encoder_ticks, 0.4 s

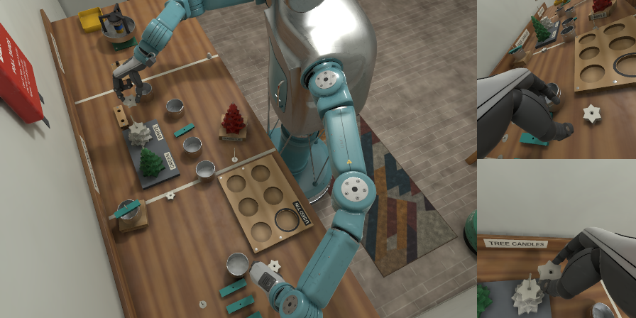R joints 92 12 -69 84 42 -80 93, 648 24 188, 14 43 -89, 95 -32 0, 18, tips 15 23 124, 15 67 125, 7 44 63. L joints 78 85 -77 44 133 -93 -88, 360 625 75, -17 -14 -98, -65 76 0, 25, tips 15 -19 124, 15 -75 125, 6 -43 74. Torso joints 222. Base. Camera 473 770 1017, -11 -47 -87, -97 24 0
3094,2186,1260,3001,2527,1136,3110,18,15,23,124,15,67,125,7,44,63,2936,3010,1171,2547,3562,987,1044,25,15,-19,124,15,-75,125,6,-43,74,222,0,0,2048

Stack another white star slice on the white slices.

3090,2120,1250,2920,2505,1161,3108,2,16,34,122,16,57,123,7,44,63,2858,3108,1121,2735,3654,1112,1036,25,15,-19,124,15,-74,125,6,-44,74,222,0,0,2048
